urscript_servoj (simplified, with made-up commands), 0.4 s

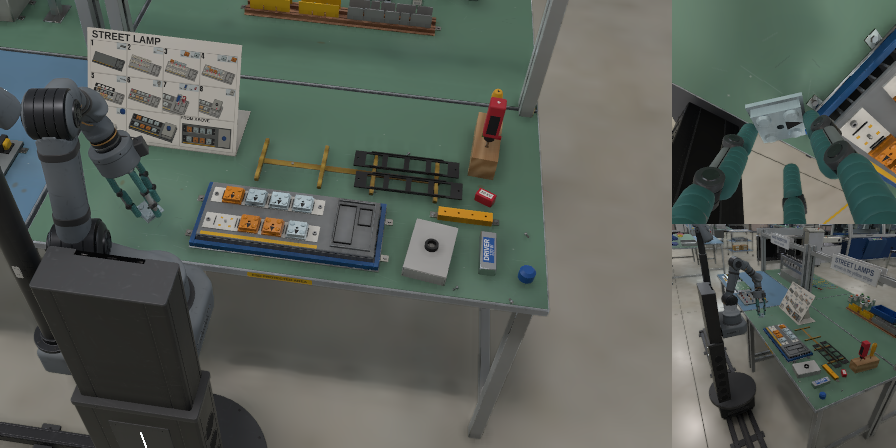R joints -80 68 9 128 -40 60 110, 335 110 119, -3 -33 -94, 99 -14 1, 51. Torso joints 688. Base. Camera -782 -449 1453, 65 6 -76, 14 -99 3
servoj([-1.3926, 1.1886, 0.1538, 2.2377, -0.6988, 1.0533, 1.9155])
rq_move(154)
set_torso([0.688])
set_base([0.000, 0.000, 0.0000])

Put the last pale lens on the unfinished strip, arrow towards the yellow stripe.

servoj([-1.2507, 1.3706, 0.0768, 2.2777, -0.4628, 0.9504, 2.0204])
rq_move(166)
